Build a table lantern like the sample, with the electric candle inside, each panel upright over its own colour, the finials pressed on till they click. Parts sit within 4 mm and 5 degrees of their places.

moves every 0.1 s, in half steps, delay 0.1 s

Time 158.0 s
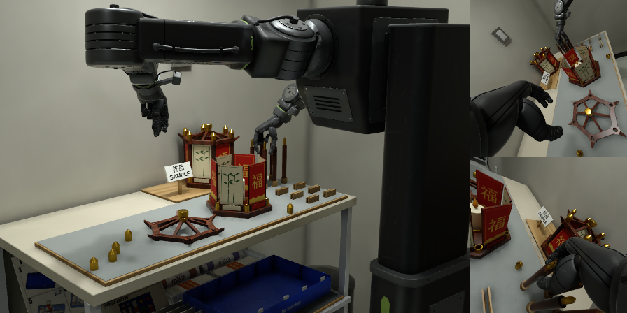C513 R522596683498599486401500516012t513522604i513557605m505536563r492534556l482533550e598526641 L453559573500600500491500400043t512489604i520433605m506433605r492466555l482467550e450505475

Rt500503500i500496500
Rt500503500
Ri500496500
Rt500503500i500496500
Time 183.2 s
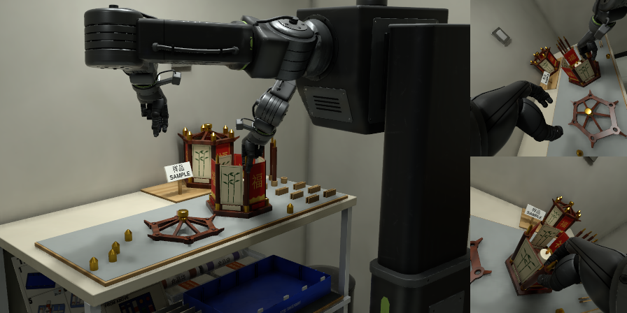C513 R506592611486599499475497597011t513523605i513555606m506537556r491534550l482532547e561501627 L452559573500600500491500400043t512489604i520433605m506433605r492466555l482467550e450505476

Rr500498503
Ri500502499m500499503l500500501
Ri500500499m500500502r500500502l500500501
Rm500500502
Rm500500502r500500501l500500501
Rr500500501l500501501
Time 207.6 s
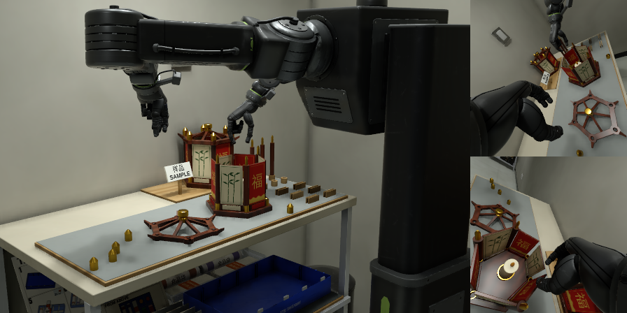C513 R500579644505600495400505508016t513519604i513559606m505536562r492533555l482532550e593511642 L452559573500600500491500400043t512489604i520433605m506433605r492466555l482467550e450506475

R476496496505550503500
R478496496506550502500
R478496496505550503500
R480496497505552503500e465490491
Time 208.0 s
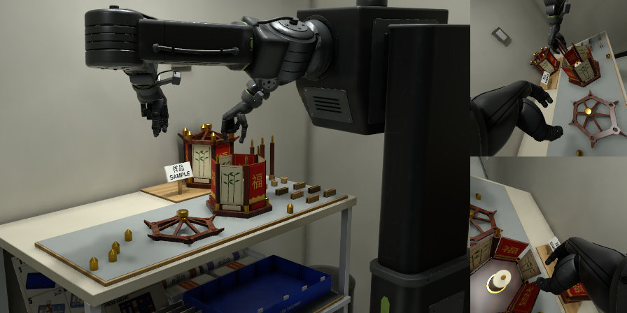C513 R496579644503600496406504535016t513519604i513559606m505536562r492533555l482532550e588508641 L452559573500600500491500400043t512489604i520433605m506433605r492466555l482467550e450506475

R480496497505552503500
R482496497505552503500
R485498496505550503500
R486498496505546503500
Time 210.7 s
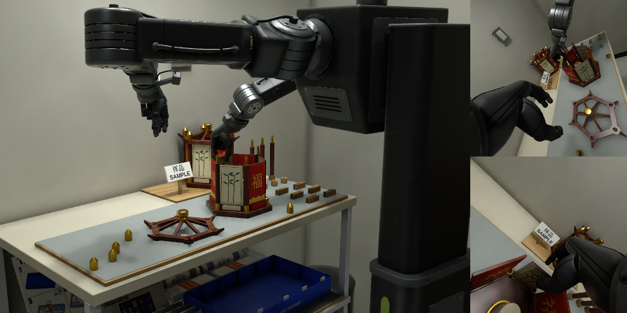C513 R488592643500600500430500571014t513521605i514558606m505536562r492533555l482532550e574516635 L452559573500600500491501400043t512489604i520433605m506433605r492466555l482467550e450505476

Rt500506500i502495499
Rt501507500i502495499
Rt501506500i501496500
Rt501507499i501496499
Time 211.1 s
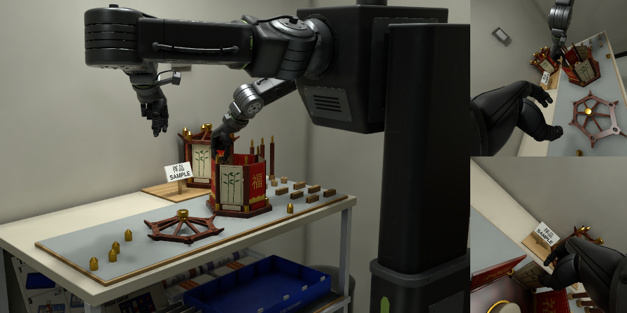C513 R488592643500600500430500571003t513529604i516552605m505536562r492533555l482532550e574516635 L452559573500600500491500400043t512489604i520433605m506433605r492466555l482467550e450505476

Rt501508499i501496499
Rt501508499i501496499
Rt501507498i501496499
Rt501507498
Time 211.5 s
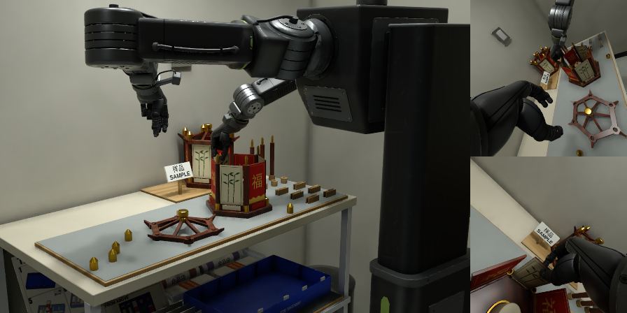C513 R488592643500600500430500571000t514535604i518549604m505536562r492533555l482532550e574516635 L452559573500600500491500400043t512489604i520433605m506433605r492466555l482467550e450505476

Rt501510496i501496499
Rt500511496
Rt500511495
Rt500512495
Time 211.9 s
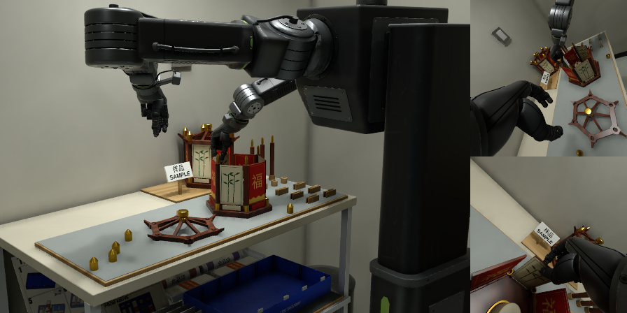C513 R488592643500600500430500571000t515538603i519551605m505536562r492533555l482532550e574516635 L452559573500600500491500400043t512489604i520433605m506433605r492466555l482467550e450505476

R504498499t499512494
R505498497
R507498498
hold
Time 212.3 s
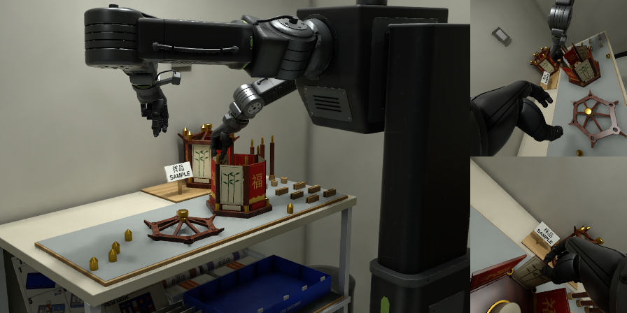C513 R488592643500600500430500571000t514540602i519552605m505536562r492533555l482532550e574516635 L452559573500600500491500400043t512489604i520433605m506433605r492466555l482467550e450505476

hold
hold
Rt497492502i500502500
Rt499494501
Rt499494501i499503500
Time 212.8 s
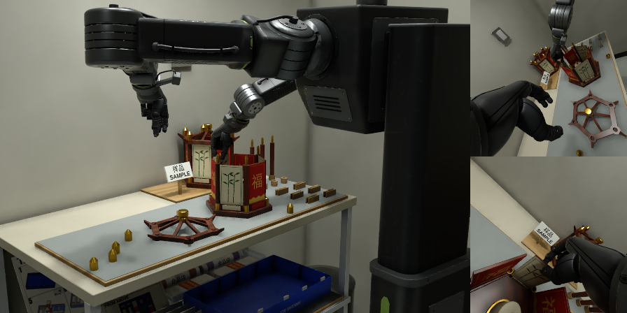C513 R488592643500600500430500571000t512536603i519553605m505536562r492533555l482532550e574516636 L452559573500600500491500400043t512489604i520433605m506433605r492466555l482467550e450505476

Rt499494501
Rt498493501i499503500
Rt498493501
Rt498493500
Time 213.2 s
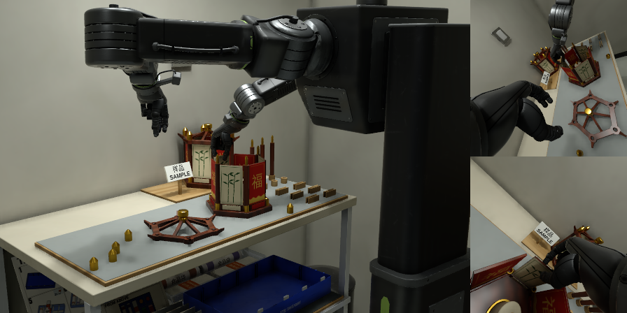C513 R488592643500600500430500571005t511529604i518557605m505536562r492533555l482532550e574516636 L452559573500600500491500400043t512489604i520433605m506433605r492466555l482467550e450505476

Rt499495500
hold
hold
hold
Rt499504500i500498500
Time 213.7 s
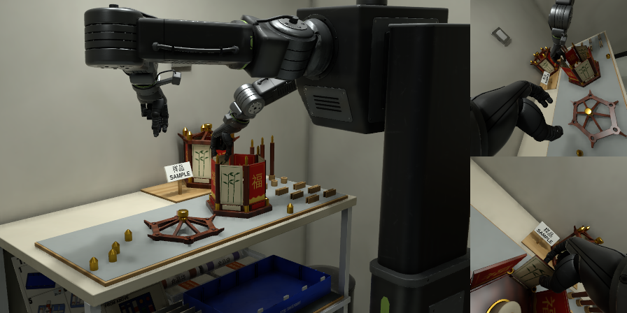C513 R488592643500600500430500571010t510524604i518557605m505536562r492533555l482532550e574516636 L452559573500600500491500400043t512489604i520433605m506433605r492466555l482467550e450505476

Rt500505501i501496500
Rt500505500i500496500
Rt501507499i500496499
Rt502509498i500495499
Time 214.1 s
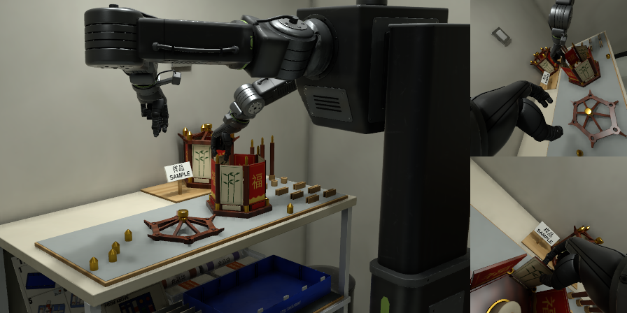C513 R488592643500600500430500571002t510530604i518553605m505536562r492533555l482532550e574516636 L452559573500600500491500400043t512489604i520433605m506433605r492466555l482467550e450505476

Ri500496499
Rt501507498i499496499
Rt501507499i499496499
hold
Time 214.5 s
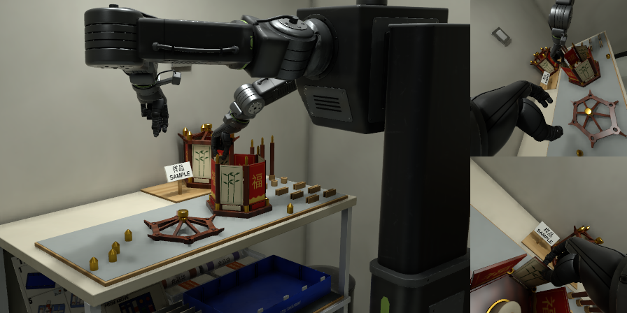C513 R488592643500600500430500571000t511536603i518550604m505536562r492533555l482532550e574516636 L452559573500600500491500400043t512489604i520433605m506433605r492466555l482467550e450505476

Rt502506499i499495499
Rt503509496
Rt504510496
Rt504509496
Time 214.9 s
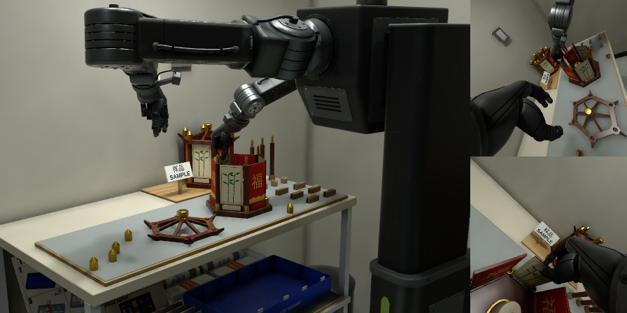C513 R488592643500600500430500571000t512538603i517551605m505536562r492533555l482532550e574516636 L452559572500600500491501400043t512489604i520433605m506433605r492466555l482467550e450505476

hold
Rt501495501i500502500
Rt502495500i499502500
Ri499502500
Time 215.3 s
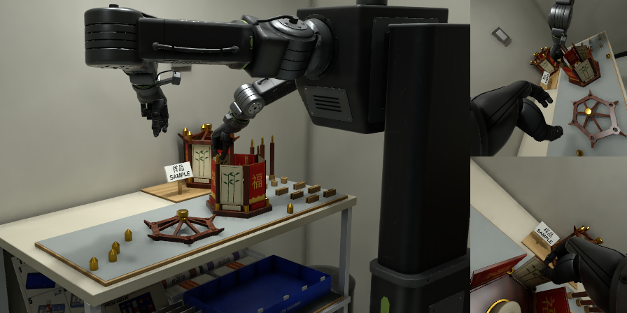C513 R488592643500600500430500571000t513536603i517552605m505536562r492533555l482532550e574516636 L452559573500600500491500400043t512489604i520433605m506433605r492466555l482467550e450505476

Rt500495501i499502500
Rt499492501i501503500
Rt498492501i501503500
Rt498493501
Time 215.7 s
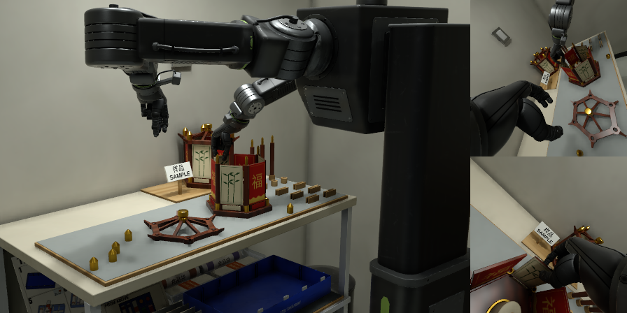C513 R488592643500600500430500571005t513528604i517555605m505536562r492533555l482532550e574516636 L452559573500600500491500400043t512489604i520433605m506433605r492466555l482467550e450505476

Rt499495500
Rt499497500
hold
hold
R502478499t501496500i497502500
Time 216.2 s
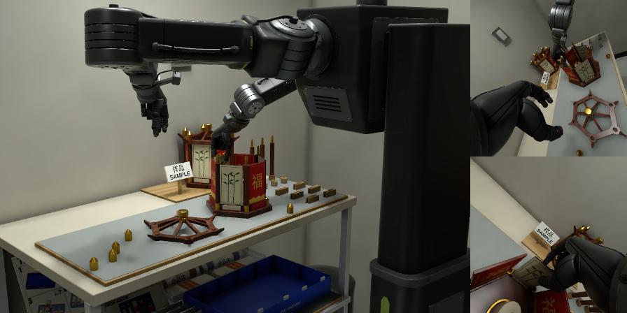C513 R488592643500600500430500571010t512524604i517556605m505536562r492533555l482532550e574516636 L452559573500600500491500400043t512489604i520433605m506433605r492466555l482467550e450505476

R507458504
R520442526498506501500i497502500
R537440553497510503500i497501500e542462520
R557444581495516505500e558464522
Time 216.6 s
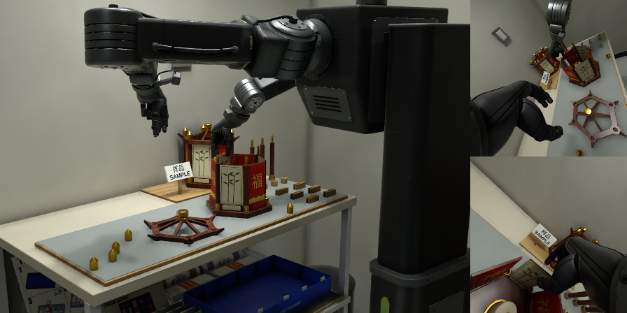C513 R490586645500600500431500572015t513520604i514558605m505536562r492533555l482532550e578512637 L452559572500600501491501400043t512489604i520433605m506433605r492466555l482467550e450505476

R570448602497518505500i499500500
R578456612495522505500
R581464617497522505500
R580476619497522505500e565494513
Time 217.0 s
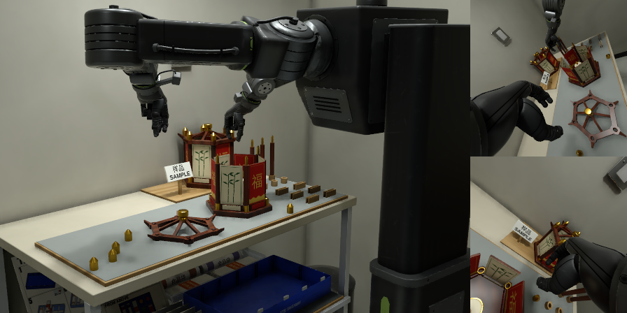C513 R500578661497600497439500579015t513520604i513559605m505536562r492533555l482532550e590508641 L453559573500600500491501400043t512489604i520433605m506433605r492466555l482467550e450506475

R582486621497522505500e553498510
R583494622497524505500e550506507
R583500622496524507500e542512505
R583506622496522507500e534516503
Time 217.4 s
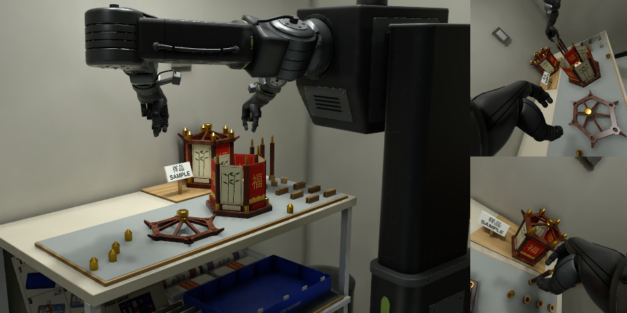C513 R513575680493600496449500586015t513520604i513559605m505536562r492533555l482532550e599508643 L452559573500600500491501400043t512489604i520433605m506433605r492466555l482467550e450505475

R582510619498522506500
R579514614498520506500
R574516605498520506500
R557522581499514504500
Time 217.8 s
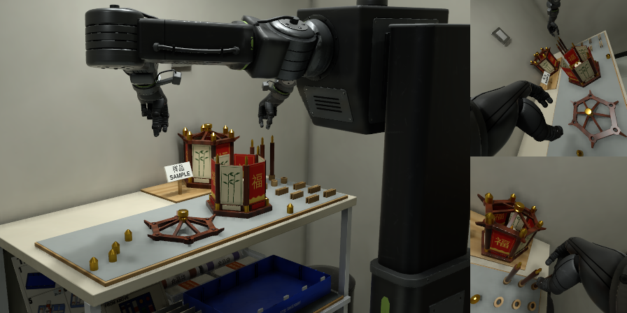C513 R526577700489599494459501591015t513520604i513559605m505536562r492533555l482532550e602512643 L453559573500600500491501400043t512489604i520433605m506433605r492466555l482467550e450505475

R539526554501510502500
R519522528
R510512511
hold
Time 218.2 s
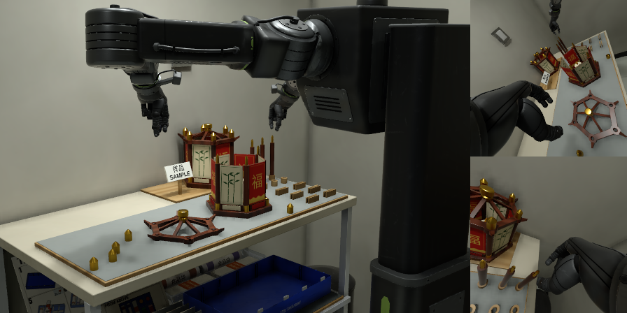C513 R532581709487599495464500593015t513520604i513559605m505536562r492533555l482532550e601516643 L453559573500600500491500400043t512489604i520433605m506433605r492466555l482467550e450505475

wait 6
R501500496
hold
R501500496
hold
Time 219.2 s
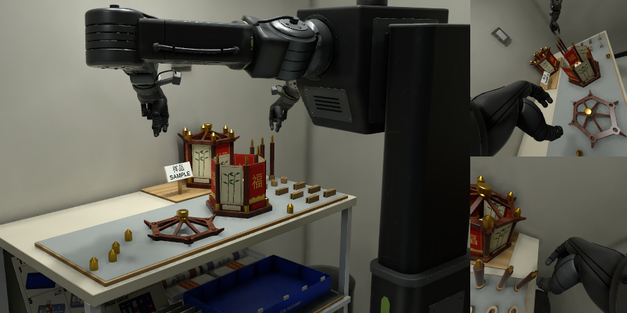C513 R532582709487599495465500594015t513520604i513559605m505536562r492533555l482532550e601516643 L453559573500600500491500400043t512489604i520433605m506433605r492466555l482467550e450505475

hold
R497518497
R492536498
R490554497
R492558498
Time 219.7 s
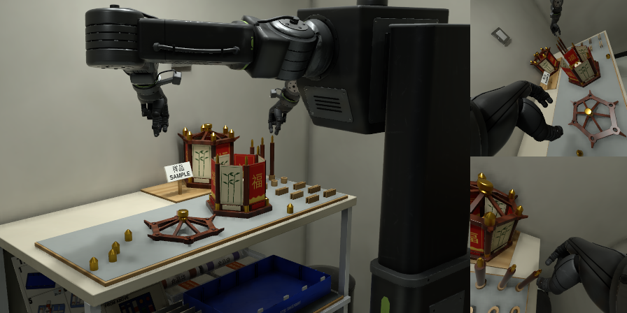C513 R530586709487599495465500594015t513520604i513559605m505536562r492533555l482532550e599519642 L453559573500600500491500400043t512489604i520433605m506433605r492466555l482467550e450505475

R497558497
R501552496e473528491
R503534497
R503518497
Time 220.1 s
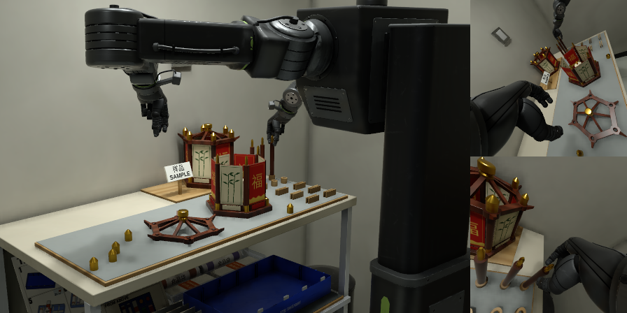C513 R530595709487599495465500594015t513520604i513559605m505536562r492533555l482532550e595524641 L453559573500600500491500400043t512489604i520433605m506433605r492466555l482467550e450505475

hold
hold
hold
Rt500502500i500498500
Rt500504500i500496500
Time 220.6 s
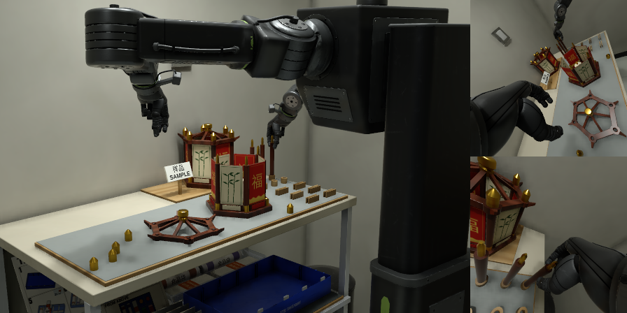C513 R530596709487599495465500594015t513520604i513559605m505536562r492533555l482532550e595524641 L453559573500600500491500400043t512489604i520433605m506433605r492466555l482467550e450505475

Ri500496500
Rt500503500i500496500
Rt500503500i500496500
Rt500503500i500496500
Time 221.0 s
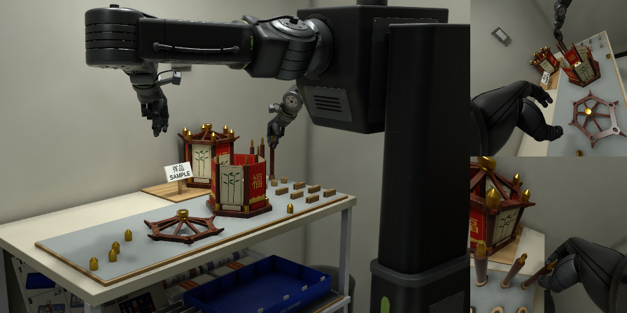C513 R530596709487599495465500594008t513524604i513554605m505536562r492533555l482532550e595524641 L453559573500600500491500400043t512489604i520433605m506433605r492466555l482467550e450505475

Rt499503500i500495500
Rt500503500i501495500
Rt500499500i500499500
Rt501505499i501495498r500501500
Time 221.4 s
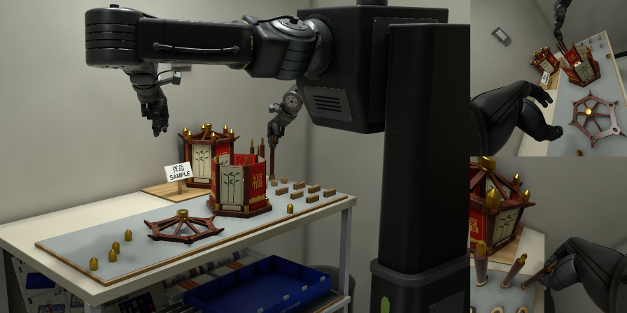C513 R530596709487599495465500594005t513526604i513551606m505536562r492533555l482532550e595524641 L453559573500600500491500400043t512489604i520433605m506433605r492466555l482467550e450505475

Rt501510497i501491496m500500498r500500498l500500498
Rt501512496i501490496m500500497l501500498
Rr500500497l501500498
Rt501511497i502490497m500500497l501500498
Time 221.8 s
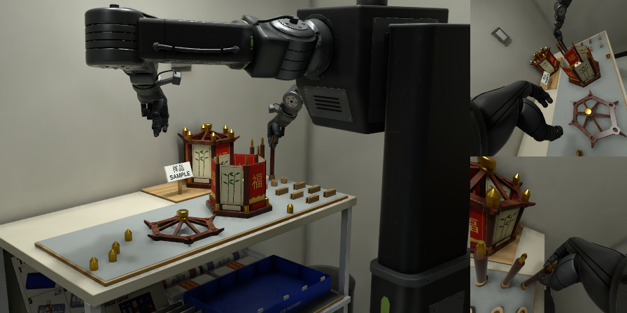C513 R530596709487599495465500594003t513527604i513549605m505536560r492533553l483533548e595524641 L453559573500600500491500400043t512489604i520433605m506433605r492466555l482467550e450505475

Rr500500498
Rm500500497r500500498l500500498
hold
Ri501489496m500500497r500500498l500500498
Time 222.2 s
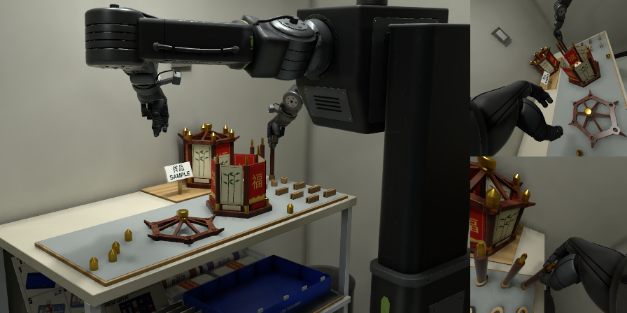C513 R530596709487599495465500594003t513527604i514550605m505536556r492533550l483533546e595524641 L453559573500600500491500400043t512489604i520433605m506433605r492466555l482467550e450505475

hold
Rr500501498l501500501
hold
hold
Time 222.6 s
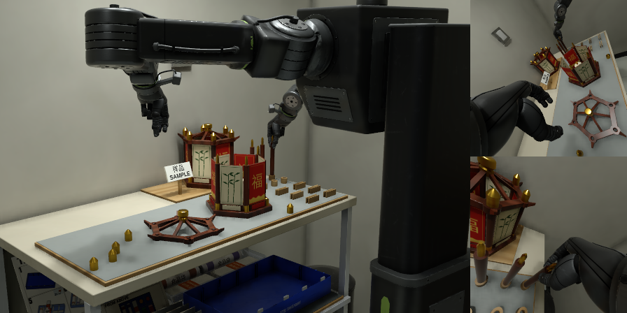C513 R530596709487599495465500594003t513527604i513550605m505536554r492534548l483532546e595524641 L453559573500600500491500400043t512489604i520433605m506433605r492466555l482467550e450505475

Rl501499501
hold
Rl501499501
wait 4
R502478499
R502458499
R502430499499498502500
R503412497500494500500
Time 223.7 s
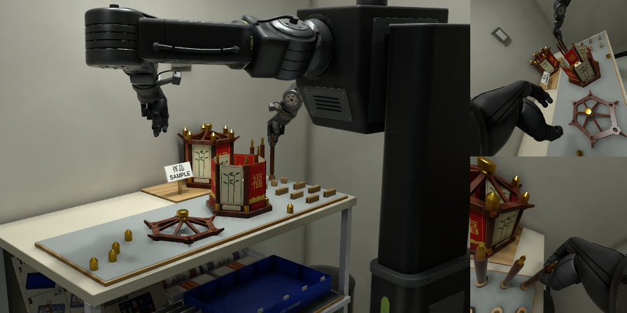C513 R530592709487599495465500594003t513527604i513550605m505536554r492534548l484531547e597521641 L452559573500600500491500400043t512489604i520433605m506433605r492466555l482467550e450505475

R503390497500488500500
R501376496500482500500
R500366494500478500500e528442505
R498364485498476501500e524442502
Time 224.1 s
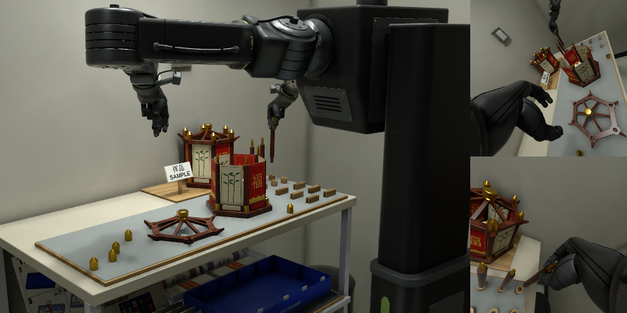C513 R530575709488599495459500591003t513527604i513550605m505536554r492534548l484531547e602512643 L453559573500600500491500400043t512489604i520433605m506433605r492466555l482467550e450505475

R491370463498474499500e530438498
R484382438498472499500
R474408410500470500500
R469434390500470500500
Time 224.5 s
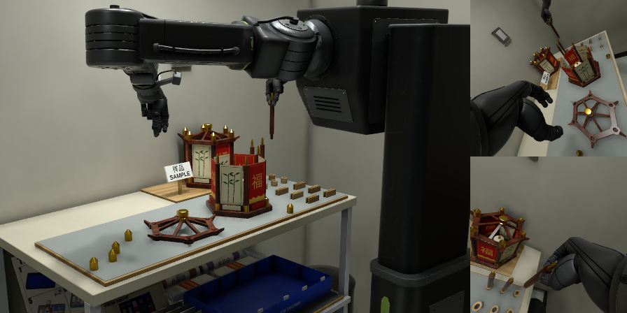C513 R527553701489599493444500583003t513527604i513550605m505536554r492534548l484531547e608503643 L453559573500600500491500400043t512489604i520433605m506433605r492466555l482467550e450506475

R463462374498472499500
R458480369498474499500e518480496
R452492369498476501500e501482498
R443498371498476501500
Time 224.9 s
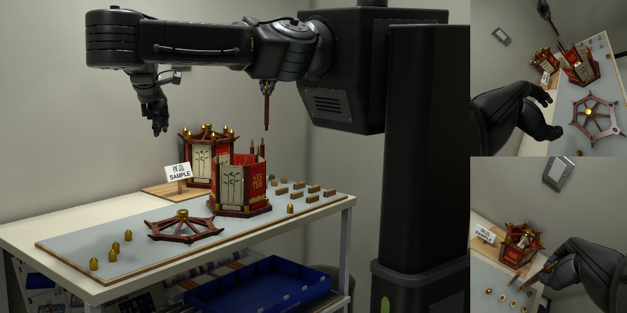C513 R522548684490599492434499575003t513527604i513550605m505536554r492534548l484531547e612499642 L453559573500600500491500400043t512489604i520433605m506433605r492466555l482467550e450505475

R432500376498476499500
R422500382498476499500
R411500391498476499500e428490497
R405500400498476501500
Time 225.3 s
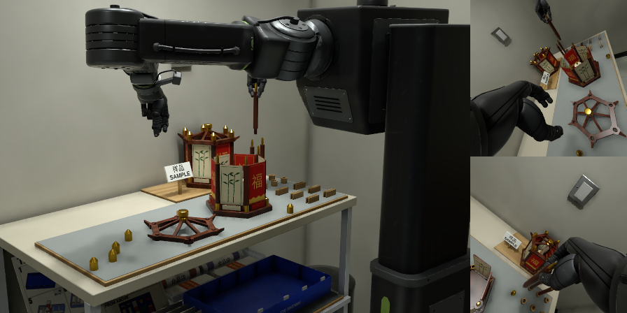C513 R510548664491599490425500566003t513527604i513550605m505536554r492534548l484531547e605497642 L453559573500600500491500400043t512489604i520433605m506433605r492466555l482467550e450505476

R396500410499476502500
R390502417499476502500
R388512423500476500500
R389526429500474500500e387520472
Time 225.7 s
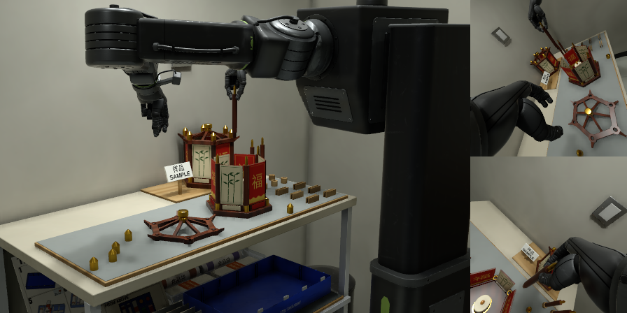C513 R493548650493599488416500555003t513527604i513550605m505536554r492534548l484531547e589497640 L452559573500600500491500400043t512489604i520433605m506433605r492466555l482467550e450505476

R399552436500472500500
R415576446499472502500
R441604464499474502500
R468620481501476502500
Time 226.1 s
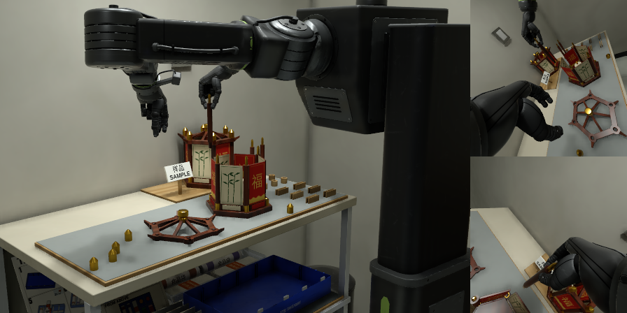C513 R475559639496599487408501540003t513527604i513550605m505536554r492534548l484531547e574505636 L452559572500600500491500400043t512489604i520433605m506433605r492466555l482467550e450505476

R490626491501478502500e474578487
R501620498501480502500
R504600501501486502500
R504576499499490502500
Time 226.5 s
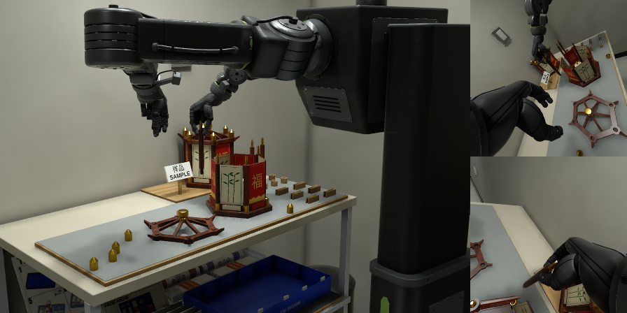C513 R473577638497599486404501529003t513527604i513550605m505536554r492534548l484531547e570517634 L452559573500600500491500400043t512489604i520433605m506433605r492466555l482467550e450505476

R502546499
hold
R504506501
hold
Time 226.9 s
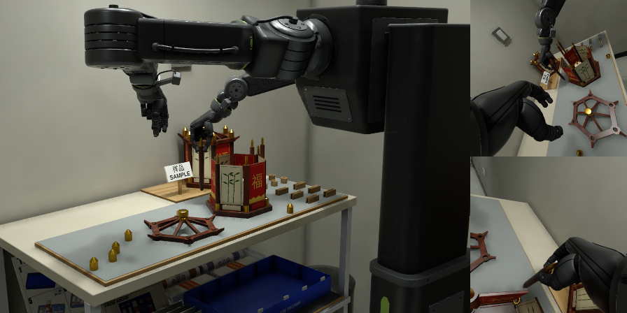C513 R473585638497599486404500526003t513527604i513550605m505536554r492534548l484531547e569521633 L452559573500600500491501400043t512489604i520433605m506433605r492466555l482467550e450505475

R504500499502500501500
hold
hold
hold
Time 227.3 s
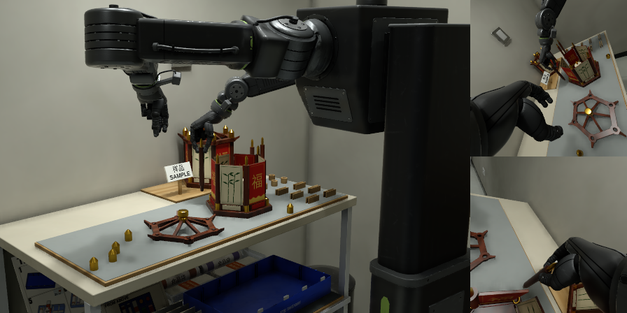C513 R473585638496599487404500526003t513527604i513550605m505536554r492534548l484531547e570521633 L452559573500600500491500400043t512489604i520433605m506433605r492466555l482467550e450505475

hold
hold
R504496499
R506496502
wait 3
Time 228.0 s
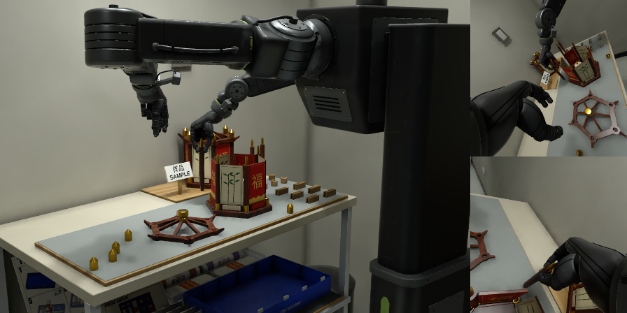C513 R473585639496599487404500526003t513527604i513550605m505536554r492534548l484531547e570521633 L452559573500600500491500400043t512489604i520433605m506433605r492466555l482467550e450505475

hold
R509502496
R517504492501500498500
R525504490
R532504490
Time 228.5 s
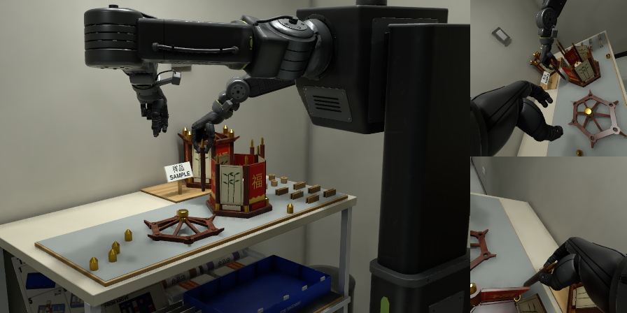C513 R475585638497599487404501526003t513527604i513550605m505536554r492534548l484531547e571520634 L452559573500600500491500400043t512489604i520433605m506433605r492466555l482467550e450505475

R531504492
R529504493
R522502494
R516502496
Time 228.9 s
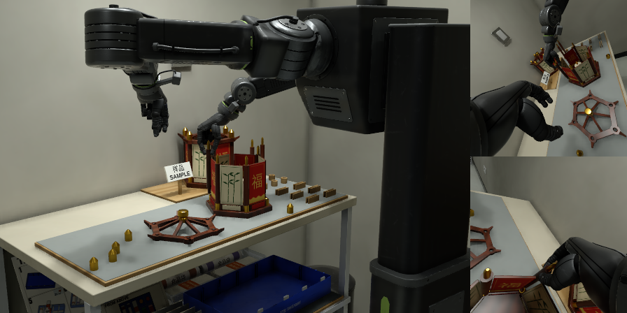C513 R480586637497599487404501526003t513527604i513550605m505536554r492534548l484531547e575520636 L452559573500600500491501400043t512489604i520433605m506433605r492466555l482467550e450505475

R509502496
R507504498
R504508499
R504510499
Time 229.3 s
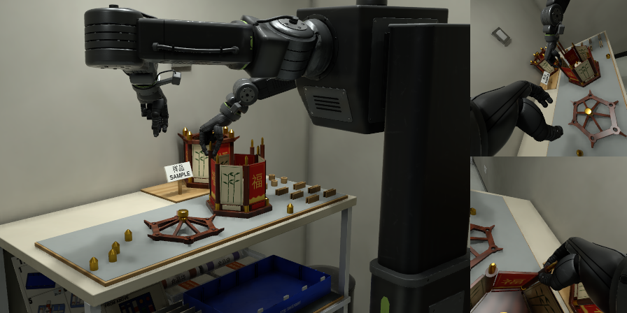C513 R480587636497599487404501526003t513527604i513550605m505536554r492534548l484531547e576520636 L452559573500600500491501400043t512489604i520433605m506433605r492466555l482467550e450505475

R504514499
R504518499e493506496
R502518499
R502518499
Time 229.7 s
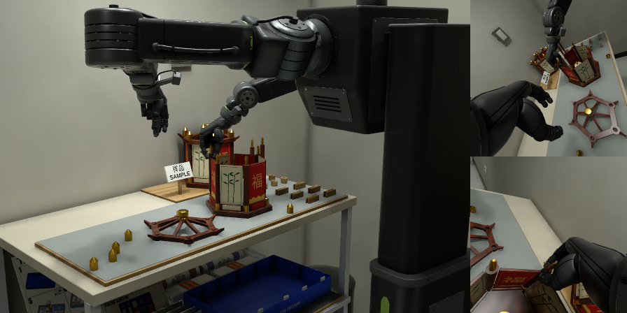C513 R480590636497599487404501526003t513527604i513550605m505536554r492534548l484531547e575521635 L452559573500600500491500400043t512489604i520433605m506433605r492466555l482467550e450505475

R502512499
R502508499
hold
hold
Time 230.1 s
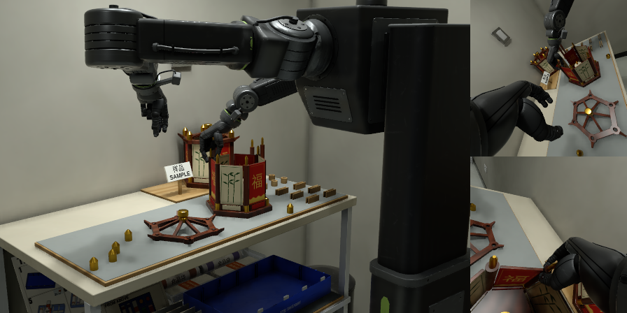C513 R480592636497599487404501526003t513527604i513550605m505536554r492534548l484531547e575522635 L452559573500600500491501400043t512489604i520433605m506433605r492466555l482467550e450505475

R504500499
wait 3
Rt501508498i502492497l500499501
Rt500503499i500497499l500500501
Rt500499500i500501500l500501500
Rt500499500l500501499
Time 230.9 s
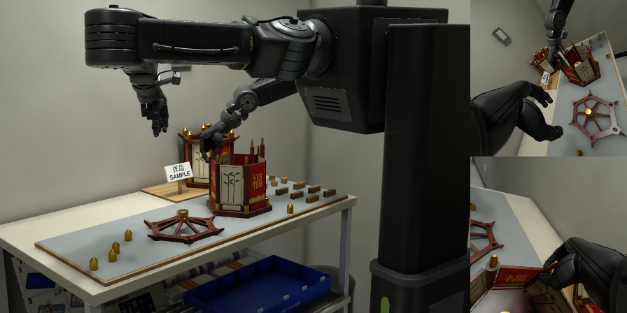C513 R480592636497599487404501526005t513526604i513550605m505536554r492534548l483531547e575522635 L452559573500600500491500400043t512489604i520433605m506433605r492466555l482467550e450505476

Rt500498500i500502500
Rt500498500i500502500
Rt500494500i499507500m500500501r500500501l500500501
Rt500496500m500500504l500500502
Rt500497500m500500503r499500504
